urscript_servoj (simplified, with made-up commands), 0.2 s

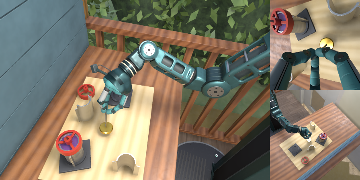R joints -8 23 91 56 -70 127, 572 218 164, 22 45 -87, -39 -78 -50, 2, tips 0 -8 152, 8 5 152, -10 6 152. Torso joints 771. Base. Camera 371 549 711, 19 -63 -75, -93 -36 6
servoj([-0.1442, 0.3976, 1.5855, 0.9699, -1.2144, 2.2080])
rq_move(251)
set_thumb([0.000, -0.008, 0.152])
set_index([0.008, 0.005, 0.152])
set_middle([-0.010, 0.006, 0.152])
set_torso([0.771])
set_base([0.000, 0.000, 0.0000])

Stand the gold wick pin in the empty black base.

servoj([-0.0444, 0.4072, 1.5983, 1.0225, -1.3063, 2.1739])
rq_move(255)
set_thumb([0.000, -0.003, 0.150])
set_index([-0.001, 0.001, 0.147])
set_middle([-0.001, 0.001, 0.147])
set_base([0.000, 0.000, -0.0001])
